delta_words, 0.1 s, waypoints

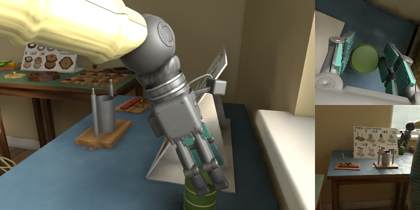R 87 234 350, 45 89 -6, -14 0 -99, 56. Base. Camera 329, 0 32 95, 100 0 0

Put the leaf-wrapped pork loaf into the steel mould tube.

R left 20 up 40 ccw 1 close 2 B500500500
